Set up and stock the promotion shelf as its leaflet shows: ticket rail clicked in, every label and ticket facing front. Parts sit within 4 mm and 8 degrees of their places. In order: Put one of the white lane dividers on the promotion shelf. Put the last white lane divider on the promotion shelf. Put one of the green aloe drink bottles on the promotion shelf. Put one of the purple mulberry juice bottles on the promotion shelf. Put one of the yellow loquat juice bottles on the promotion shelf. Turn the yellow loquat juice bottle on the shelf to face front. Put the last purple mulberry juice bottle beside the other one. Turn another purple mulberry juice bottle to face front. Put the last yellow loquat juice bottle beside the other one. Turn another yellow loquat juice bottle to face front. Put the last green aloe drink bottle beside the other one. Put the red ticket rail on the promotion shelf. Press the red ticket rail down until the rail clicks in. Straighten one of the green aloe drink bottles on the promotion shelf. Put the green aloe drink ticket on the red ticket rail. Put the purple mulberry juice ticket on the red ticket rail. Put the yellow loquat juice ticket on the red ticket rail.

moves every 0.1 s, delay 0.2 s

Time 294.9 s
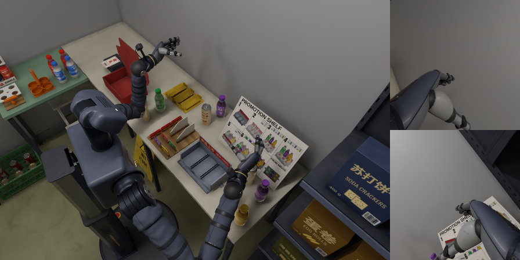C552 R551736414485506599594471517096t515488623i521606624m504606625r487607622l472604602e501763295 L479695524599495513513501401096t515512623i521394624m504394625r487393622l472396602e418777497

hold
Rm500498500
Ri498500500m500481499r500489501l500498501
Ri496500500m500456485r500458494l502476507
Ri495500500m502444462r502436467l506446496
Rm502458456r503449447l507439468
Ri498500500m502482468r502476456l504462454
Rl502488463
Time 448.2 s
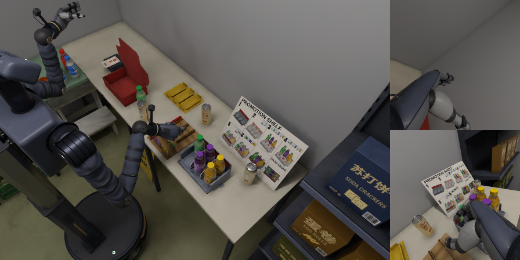C552 R477764461530563571592500461029t515516624i515578626m506544574r490540566l478540559e419774369 L361667559588495547547501412096t515512623i521394624m504394625r487393622l472396602e314749512

R485501525499482501500e516494500
R485500525500482501500e517494501
R484500526500481500500
R484500526499481500500
R485500526499482500500
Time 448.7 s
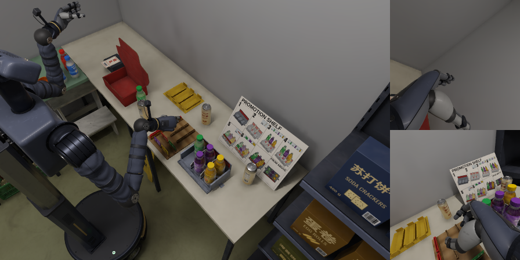C552 R467765475504564576600500495029t515516624i515578626m506544574r490540566l478540559e427771369 L361667559588495547547501412096t515512623i521394624m504394625r487393622l472396602e314749512

R485500526499482500500
R485500526499482500500
R485500526499482500500
R485500526499482500500
R484500526499482499500e521487516
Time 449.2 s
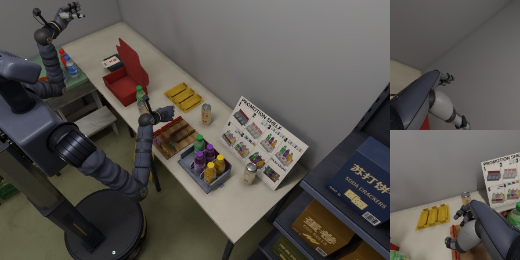C552 R458765490478566572596500529029t515516624i515578626m506544574r490540566l478540559e437767374 L361667559588495547547501412096t515512623i521394624m504394625r487393622l472396602e314749512

R484500527499481499500
R485500527499482500500
R485500527500482500500
R484500528500482499500
R483500528499482499500
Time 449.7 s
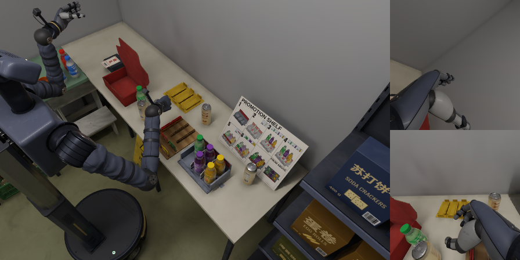C552 R448766504456568559580500560029t515516624i515578626m506544574r490540566l478540559e447761384 L361667559588495547547501412096t515512623i521394624m504394625r487393622l472396602e314749512

R483500528499482499500
R483500528500482499500
R483500527500482499500
R483500528499482499500
R483501529499482499500
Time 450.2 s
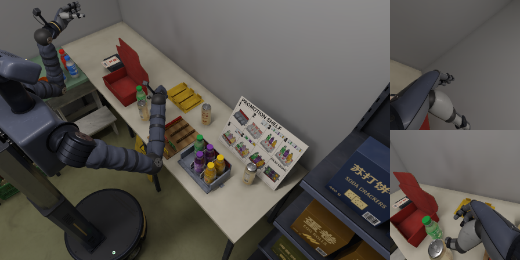C552 R438766518440569540555500584029t515516624i515578626m506544574r490540566l478540559e452753400 L361667559588495547547501412096t515512623i521394624m504394625r487393622l472396602e314749512

R481502531500482499500
R479503532500483499500e487478545
R479505530500488499500
R483507527500493499500
R488510518500496499500
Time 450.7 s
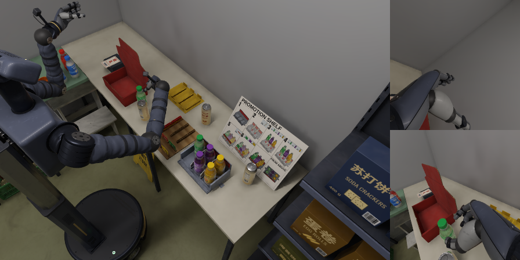C552 R427767534430570516523500597029t515516624i515578626m506544574r490540566l478540559e447743423 L361667559588495547547501412096t515512623i521394624m504394625r487393622l472396602e314749512

R494510509
R498507503
hold
hold
hold
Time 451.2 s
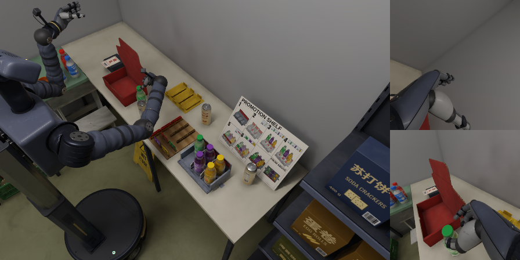C552 R421771542430571511515500599029t515516624i515578626m506544574r490540566l478540559e440739434 L361667559588495547547501412096t515512623i521394624m504394625r487393622l472396602e314749512

R497506501t500501500i500499500
R493512501t500506499i500494499m500500499r500500499
R490515501t500501500i500499500m500500501r499500500
R490515502t500507499i500493499m500500499r500500499
R491513502t500498500i500502500m500500501r500500501
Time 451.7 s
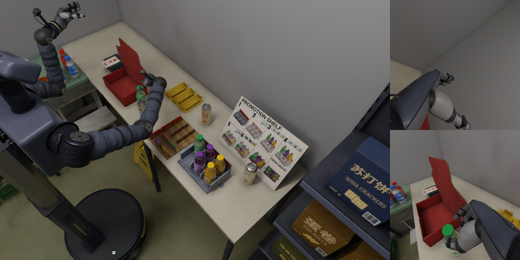C552 R420774543430571511516500599027t515517624i515576625m506544574r490540566l478540559e439740434 L361667559588495547547501412096t515512623i521394624m504394625r487393622l472396602e314749512

R494510501
R497505500t500497501
hold
hold
Rt500504500i500497500
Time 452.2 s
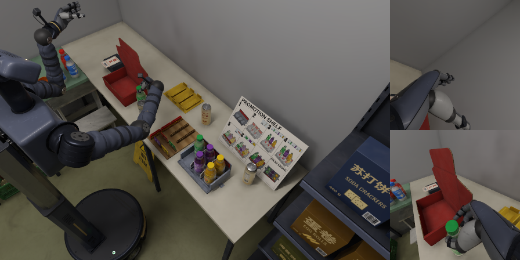C552 R416780543430571511516500599026t515518624i515576625m506543575r490540566l478540559e435742435 L361667559588495547547501412096t515512623i521394624m504394625r487393622l472396602e314749512

R500500500t500506500i500496500
Rt500506500i500496500
Rt500505500i500496500
Rt500504500i500496500
Rt500499500
Ri500496500
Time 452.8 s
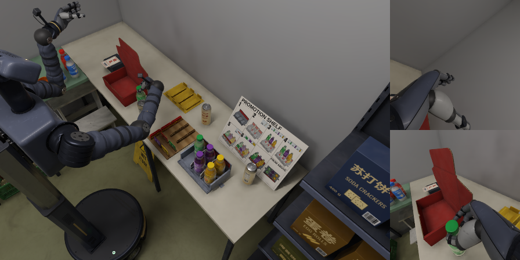C552 R416780543430571511516500599018t515524625i515572625m506544575r490540566l478540559e435742435 L361667559588495547547501412096t515512623i521394624m504394625r487393622l472396602e314749512

hold
Rt500503500i500499500
Rt501511498i501493498m500500498r500500498l501500499
Rt501517496i501487496m500500497r500500497l501500497
Rt501517495i502484495m500500497
Rt501517496i502484496m500500497r500500497
Rm500500497r500500497l501500498
Rm500500497l501501498
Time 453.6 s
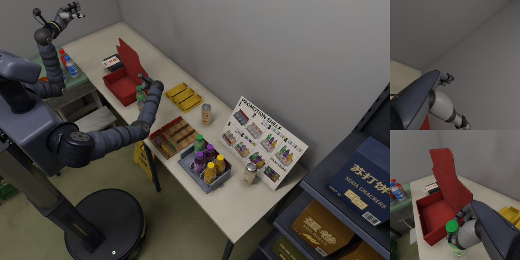C552 R416780543430571511516500599014t515526624i515568625m506544571r490540563l479540557e435742435 L361667559588495547547501412096t515512623i521394624m504394625r487393622l472396602e314749512

Rm500500497r500500497l500500498
Rm500500497l500500498
Rm500500497r500501497l500500498
R500498500
R500496499m500500497r500501498l500501498
R500489499
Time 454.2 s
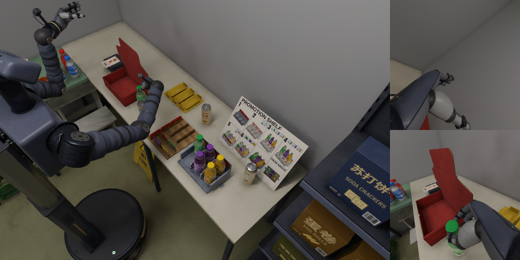C552 R416780543430571511516500599014t515526624i515568625m507544566r490540559l479540553e435742435 L361667559588495547547501412096t515512623i521394624m504394625r487393622l472396602e314749512

R500481500m500501498r500501498
R499472499500502500500
R499465498500503500500
R498457497500504500500t503516495m500501499r499502499l500501499
R496453495500506500500e518490493
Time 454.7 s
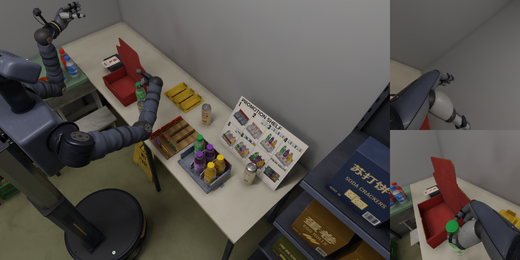C552 R416771543431571513518500598014t514526624i515568625m507545563r490542556l478541551e438741434 L361667560588495547547501412096t515512623i521394624m504394625r487393622l472396602e314749512

R492451492500508501500e518491491
R489452489500509501500e515493491
R487457484500510500500e513496490
R487463478500511500500e512499487
R490470471500512501500
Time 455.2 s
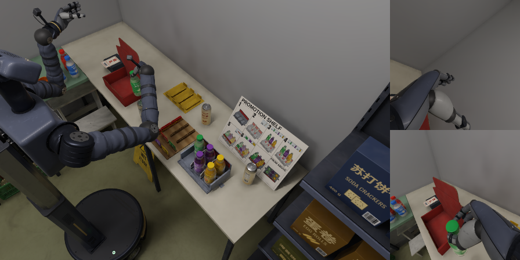C552 R412746539433571522532500595015t514527624i515568625m507545562r490543556l478542551e447737430 L362667559588495547547501412096t515512623i521394624m504394625r487393622l472396602e314749512

R495476465500512501500t504516496
R502483460500511501500
R509487458500511500500
R518490457500512500500
R526490457500512501500
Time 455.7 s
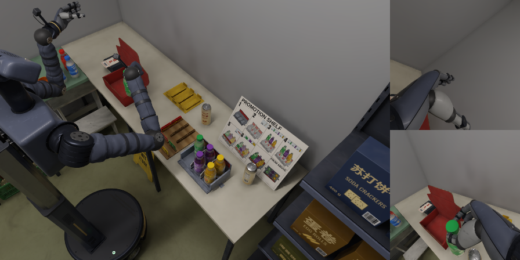C552 R410733522440571537552500585015t515526624i515568625m507545562r490543556l478542551e453739420 L361667559588495547547501412096t515512623i521394624m504394625r487393622l472396602e314749512

R531491458499511501500
R533491460499511500500e517495463
R535490461499512500500e517493462
R536490462499512500500e515493461
R536491463499512500500e512492461
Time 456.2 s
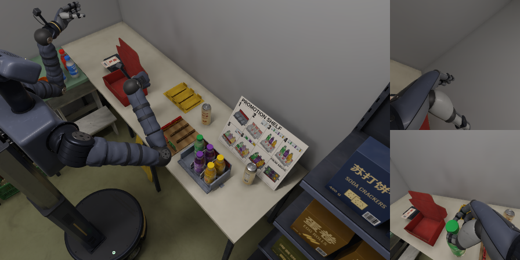C552 R426728500450570550571499571015t515527624i515568625m507545562r490543556l478542551e462741400 L362667559588495547547501412096t515512623i521394624m504394625r487393622l472396602e314749512

R537491463499512500500e510490459
R537490463500512500500e508488457
R537490463500512500500e507486456
R537490463500512500500
R536490464499512500500
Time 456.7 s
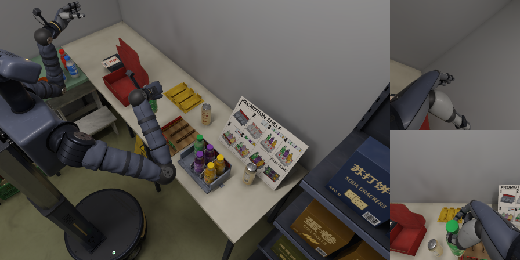C552 R446722480463570561585500552015t515527624i515568625m507545562r490543556l478542551e468736378 L362667559588495547547501412096t515512623i521394624m504394625r487393622l472396602e314749512

R536490464499512500500
R536490464500512500500
R536492464500512500500
R535496465500512500500
R532502469500512500500
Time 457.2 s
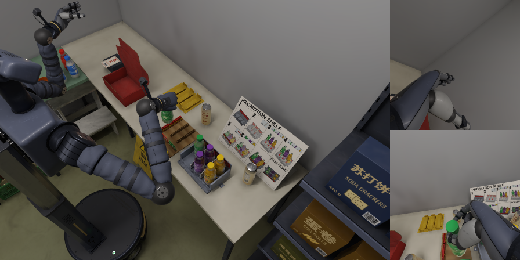C552 R467718460478571567595500531015t515527624i515568625m507545562r490543556l478542551e469725353 L362667559588495547547501412096t515512623i521394624m504394625r487393622l472396602e314749512

R529508473500511500500
R526517477500512500500
R523526479500513500500t501516496
R518536483500513500500
R513544487499512499500
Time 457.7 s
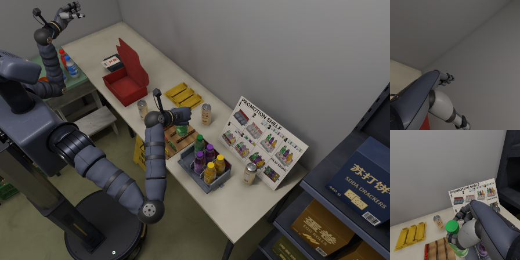C552 R484723445493570571600500509015t515527624i515568625m507545562r490543556l478542551e461720335 L361667559588495547547501412096t515512623i521394624m504394625r487393622l472396602e314749512

R508548491499511499500
R504550494500511500500e478529499
R502550496500509500500e478528501
R501548498500507500500e478527502
R500543498500506500500e480523503
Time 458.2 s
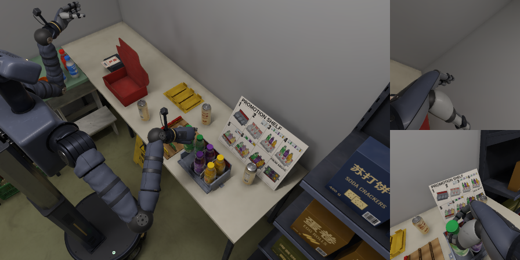C552 R491748440508571570599500488015t514527624i515568625m507545562r490543556l478542551e450738333 L362667559588495547547501412096t515512623i521394624m504394625r487393622l472396602e314749512

R500535499500504500500e482518503
R499528499500502500500e486514502
R499520499e490509501
R499512499500501500500e494505501
R500506500e497502501
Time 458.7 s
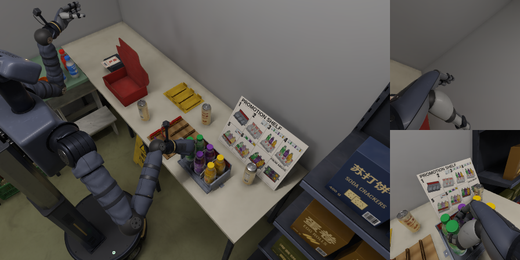C552 R491769439513571569598500481015t514527624i515568625m507545562r490543556l478542551e439749334 L362667559588495547547501412096t515512623i521394624m504394625r487393622l472396602e314749512

Rt504516496
hold
hold
hold
hold
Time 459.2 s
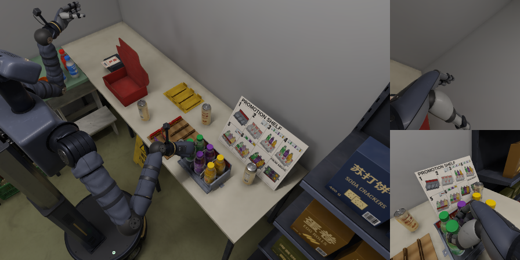C552 R492772439514571569598500480015t515526624i515568625m507545562r490543556l478542551e437751334 L362667559588495547547501412096t515512623i521394624m504394625r487393622l472396602e314749512

hold
hold
hold
hold
hold
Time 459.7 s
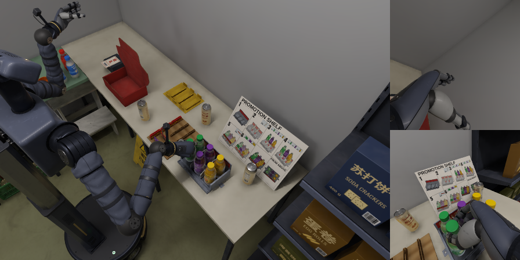C552 R492772439514571569598500480015t515526624i515568625m507545562r490543556l478542551e437751334 L362667559588495547547501412096t515512623i521394624m504394625r487393622l472396602e314749512

hold
hold
hold
hold
hold
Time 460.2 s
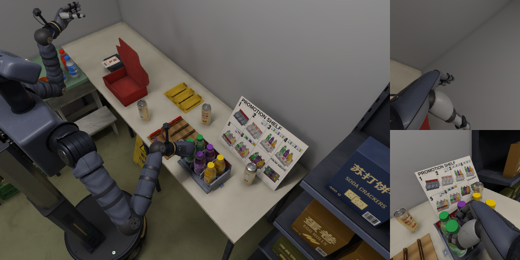C552 R492772439514571569598500480015t515526624i515568625m507545562r490543556l478542551e437751334 L362667559588495547547501412096t515512623i521394624m504394625r487393622l472396602e314749512

hold
hold
hold
hold
hold
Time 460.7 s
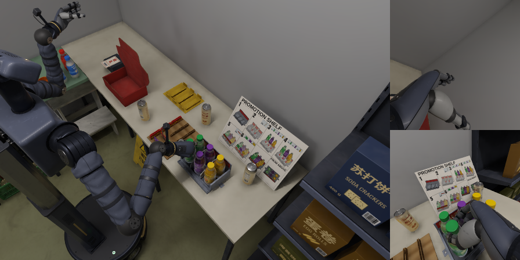C552 R492772439514571569598500480015t515526624i515568625m507545562r490543556l478542551e437751334 L362667559588495547547501412096t515512623i521394624m504394625r487393622l472396602e314749512

hold
hold
hold
hold
hold
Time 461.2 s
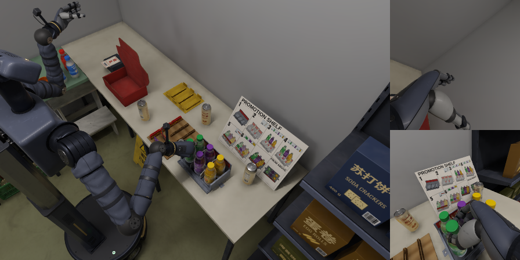C552 R492772439514571569598500480015t515526624i515568625m507545562r490543556l478542551e437751334 L362667559588495547547501412096t515512623i521394624m504394625r487393622l472396602e314749512

hold
hold
hold
R499505498
R499512497
